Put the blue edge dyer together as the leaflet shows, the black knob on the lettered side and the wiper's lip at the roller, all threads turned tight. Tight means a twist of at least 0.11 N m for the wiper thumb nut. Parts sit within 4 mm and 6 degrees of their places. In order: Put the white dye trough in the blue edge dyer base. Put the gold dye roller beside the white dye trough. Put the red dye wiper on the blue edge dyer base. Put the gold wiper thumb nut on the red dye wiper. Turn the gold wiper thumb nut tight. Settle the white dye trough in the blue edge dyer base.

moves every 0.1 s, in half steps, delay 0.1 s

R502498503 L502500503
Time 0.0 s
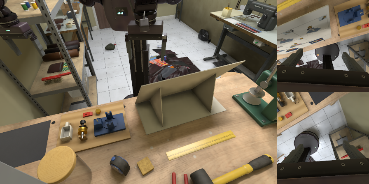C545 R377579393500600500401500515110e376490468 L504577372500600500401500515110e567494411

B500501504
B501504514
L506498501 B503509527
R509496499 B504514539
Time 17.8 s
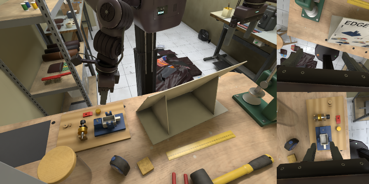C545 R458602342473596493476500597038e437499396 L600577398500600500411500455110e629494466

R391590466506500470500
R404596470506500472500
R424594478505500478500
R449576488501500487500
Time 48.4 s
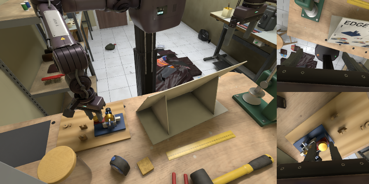C545 R448630341500600500404500526035e416533402 L599577397500600500411500455110e629494466

R501498504500408500500
R499498503500390500500
R499496503500386500500
R499496503497386499500
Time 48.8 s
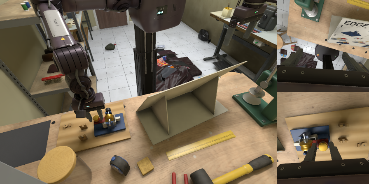C545 R448630341500600501409500458035e417531401 L599577397500600500411500455110e629494466

R501496504497388499500
R501498504500388500500
R501498504500386500500e509484492
R501498504500386500500
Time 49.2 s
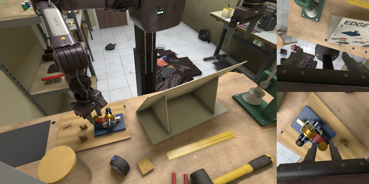C545 R448630341500600500464500407035e417530401 L599577398500600500411500455110e629494466

R501496504500386500500
R499496503498386501500
R499498503498386501500e508482495
R501496504500386500500
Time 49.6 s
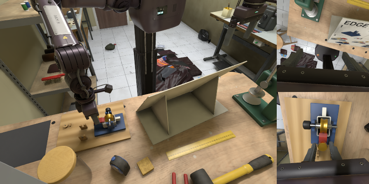C545 R448630341500600500558500418035e418526400 L599577397500600500411500455110e629495466

R501496504500388500500
R501496502499388498500
R501498504500386500500
R501498504500386500500
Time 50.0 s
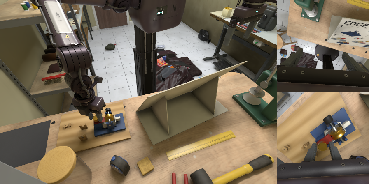C545 R448630341500600500598500481035e420522399 L599577397500600500411500455110e629495466

R501498504500388500500
R499496503500388500500
R499496503500386500500
R501498504499386498500e526474488
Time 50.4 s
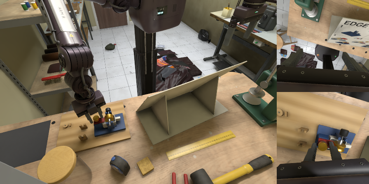C545 R448630340500600500570500571035e427512396 L599577397500600500411500455110e629495466

R501498504499386498500
R499496503500386500500
R499496503500396500500
R502498503500436500500
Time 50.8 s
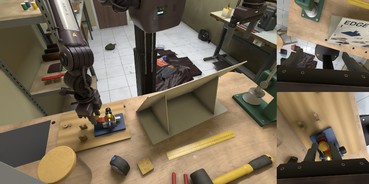C545 R448630341500600500490500600035e434505394 L599577398500600500411500455110e629494466

R501498504
R501498504500498500500
hold
R499498503500500500465
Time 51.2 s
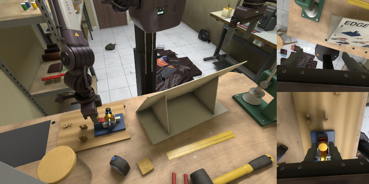C545 R448630341500600500472500596035e435505394 L599577397500600500411500455110e629494466

hold
hold
R502496503
hold
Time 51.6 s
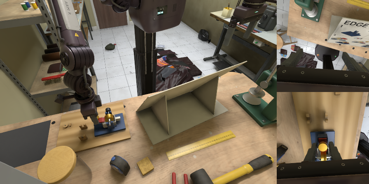C545 R448630341500600500472500596026e435505394 L599577397500600500411500455110e629494466

hold
R502496503500508500500
R502496503500550500500
R502496503500592500500
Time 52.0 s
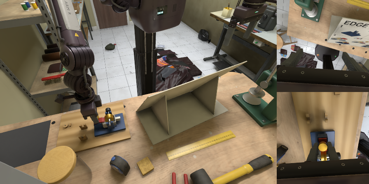C545 R448630341500600500474499597025e435505394 L599577397500600500411500455110e629494466

R502496503500610500500
R501496502498614501500
R501496502498614501500
R501496502498614501500
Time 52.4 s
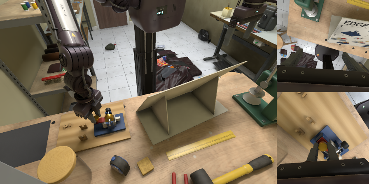C545 R448630341500600501559500581025e426513397 L599577397500600500411500455110e629494466

R501496502498614501500
R501496502498614501500
R501496502498614501500
R501496502498614501500
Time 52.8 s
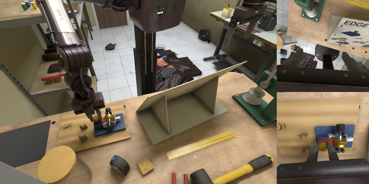C545 R448630341500600501600500506025e421520399 L599577397500600500411500455110e629494466

R501496502498614501500
R501496502498614501500
R499496503498614501500
R499496503500614500500
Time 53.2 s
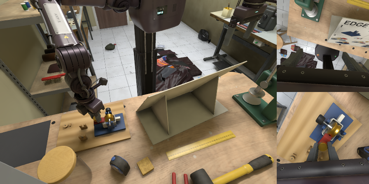C545 R448630341500600500568500427025e418527400 L599577397500600500411500455110e629494466

R499496503500614500500
R499496503500614500500
R499496503500614500500
R499496503501614502500
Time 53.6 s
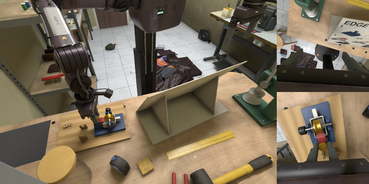C545 R448630341500600500498500400025e417529401 L599577397500600500411500455110e629494466

R499496503501612502500
R499496503500614500500
R499496503500614500500
R501496504500612500500e501508497
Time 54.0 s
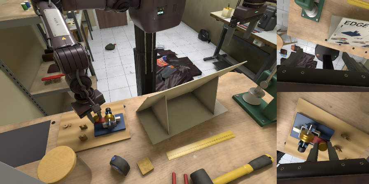C545 R448630341500600500416500446025e416531401 L599577397500600500411500455110e629494466

R501496504500614500500
R501496504500606500500
R501496504500566500500
hold
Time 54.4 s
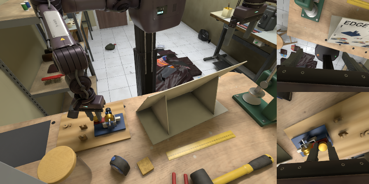C545 R448630341500600500403500523025e416533402 L599577397500600500411500455110e629494466

hold
hold
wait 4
R502494506500500500510
hold
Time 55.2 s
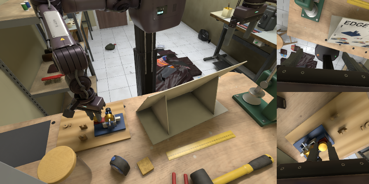C545 R448630341500600500404500526025e416533402 L599577397500600500411500455110e629494466

hold
hold
hold
hold
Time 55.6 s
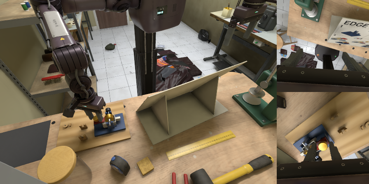C545 R448629341500600500404500526035e415533402 L599577398500600500411500455110e629494466

R499500503500474500500
R498500501500428500500
R501498502500398500500
R501496504500388500500
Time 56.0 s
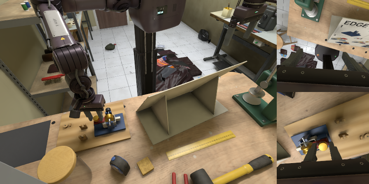C545 R448630341500600500400500490035e416533402 L599577397500600500411500455110e629494466

R501496504498386501500e506496494
R501496504498386501500
R499498506500386500500
R499498503500386500500
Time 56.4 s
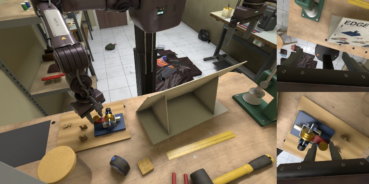C545 R448630341500600500453500412035e416531401 L599577398500600500411500455110e629494466

R499498503500386500500
R502496503500386500500
R501496504500388500500
R501496504500388500500e509488492
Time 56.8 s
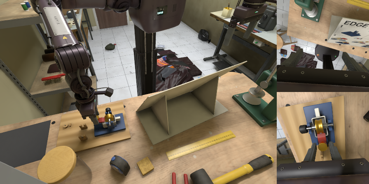C545 R448630341500600500528500404035e417529401 L599577397500600500411500455110e629494466

R499498503499386498500
R498498504499386498500
R499496503500386500500
R501496504500388500500
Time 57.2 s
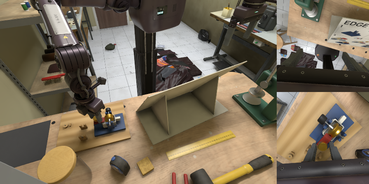C545 R448630341500600500595500470035e419524400 L599577397500600500411500455110e629494466

R501498504498388501500
R501498504499386498500
R501496504500386500500
R499496503500388500500
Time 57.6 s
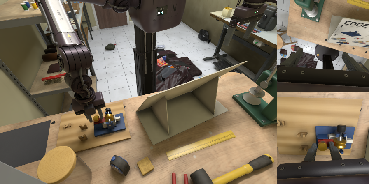C545 R448630341500600500584500554035e423517398 L599577397500600500411500455110e629494466

R499496503500386500500
R501498504499386498500
R502498503499388498500
R501496504500388500500
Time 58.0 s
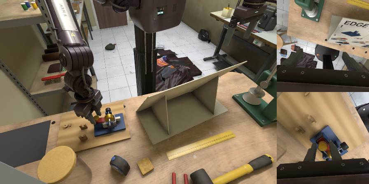C545 R448630341500600500513500599035e429509396 L599577397500600500411500455110e629494466

R499496503500412500500
R501498502500460500500
R499498503500490500500
hold
